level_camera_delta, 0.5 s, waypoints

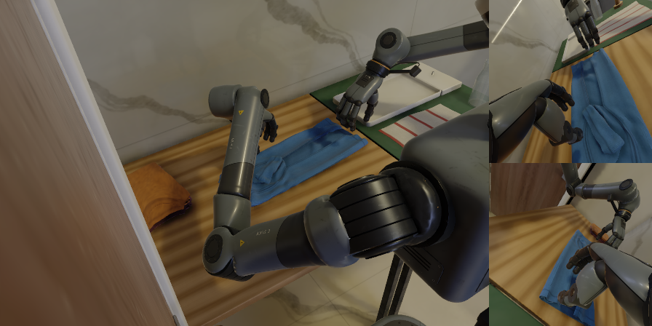R 263 675 905, -5 100 -2, -83 -5 -55, 47, tips 17 15 124, 26 79 125, 6 79 125, -15 79 121. L -13 675 837, 0 100 0, -57 0 -82, 47, tips 17 -15 123, 26 -78 125, 6 -78 125, -15 -78 121. Base. Camera 766, -6 66 75, 100 10 0

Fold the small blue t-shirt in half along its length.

R501523500499500501501t500500500i500500500r500500500 L649504625497538503501t500500500i500500500m500500500r500500500 B500500500
